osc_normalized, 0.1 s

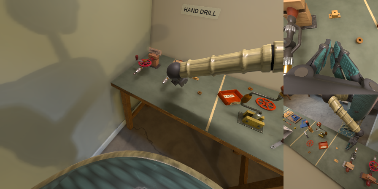R 781 80 859, 64 -17 -74, -44 -88 -18, 11. Base. Camera 121 37 1388, 60 32 -73, 47 -88 0

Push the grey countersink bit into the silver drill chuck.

[-0.105, 0.038, 0.001, -0.048, -0.092, 0.039, 1.00, 0.000, 0.000, 0.000]
